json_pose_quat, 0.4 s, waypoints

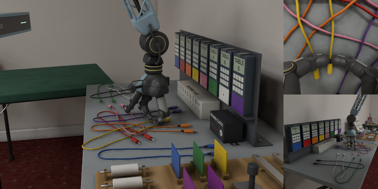R 690 -85 5, -2 4 -100, -59 81 5, 2, tips 0 -14 158, 30 122 159, 0 11 161, -30 122 159. Base. Camera 704 -1193 411, -5 96 -27, 100 4 -3
{"arm": {"position": [0.690, -0.085, 0.005], "rotation": [0.006, 0.310, -0.950, -0.023], "gripper": 0.002, "thumb": [0.000, -0.014, 0.158], "index": [0.030, 0.122, 0.159], "middle": [0.000, 0.011, 0.161], "ring": [-0.030, 0.122, 0.159]}, "base": [0.000, 0.000, 0.000]}

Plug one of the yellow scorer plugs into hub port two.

{"arm": {"position": [0.690, -0.085, 0.025], "gripper": 0.000, "thumb": [0.000, 0.005, 0.145], "index": [0.030, 0.114, 0.166], "middle": [0.000, -0.020, 0.138], "ring": [-0.030, 0.114, 0.166]}, "base": [0.001, 0.000, 0.000]}
